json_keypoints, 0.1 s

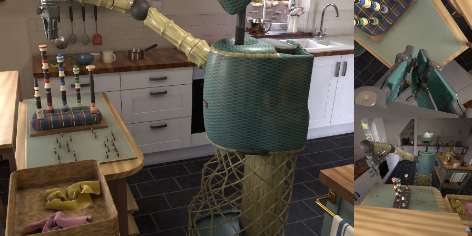R 883 -435 423, 0 0 -100, 59 -80 0, 8. Base. Camera 724 1599 741, -22 -91 -36, -97 23 1
{"arm": {"points": [883.0, -434.3, 543.4, 874.7, -423.4, 423.4, 891.1, -445.6, 423.4]}, "base": [0.0, 0.0, 0.000]}

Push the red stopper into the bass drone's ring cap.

{"arm": {"points": [885.0, -391.6, 583.8, 879.0, -383.9, 463.8, 890.9, -400.0, 463.9]}}
